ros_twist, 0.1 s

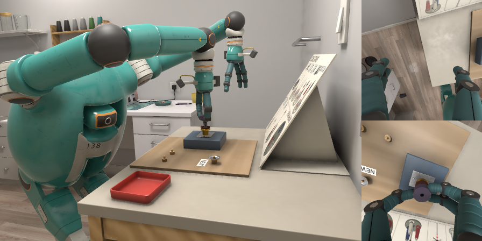R 475 110 84, 0 1 -100, -63 78 1, 22, tips 0 -21 129, 12 18 130, -12 17 130. L 444 393 160, 0 0 -100, 0 -100 0, 126, tips 0 75 145, 12 -74 147, -12 -74 147. Camera 918 -644 266, -57 80 -20, 82 57 -4

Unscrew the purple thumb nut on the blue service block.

right_twist: {linear: {x: 0.000, y: 0.000, z: 0.000}, angular: {x: 0.01, y: -0.04, z: 2.22}}
right_gripper: {position: 0.007}
right_thumb: {thumb_x: 0.000, thumb_y: 0.000, thumb_z: 0.000}
right_index: {index_x: 0.000, index_y: 0.000, index_z: 0.000}
right_middle: {middle_x: 0.000, middle_y: 0.000, middle_z: 0.000}
left_twist: {linear: {x: 0.000, y: 0.000, z: 0.000}, angular: {x: 0.00, y: 0.00, z: 0.00}}
left_gripper: {position: 0.126}
left_thumb: {thumb_x: 0.000, thumb_y: 0.000, thumb_z: 0.000}
left_index: {index_x: 0.000, index_y: 0.000, index_z: 0.000}
left_middle: {middle_x: 0.000, middle_y: 0.000, middle_z: 0.000}
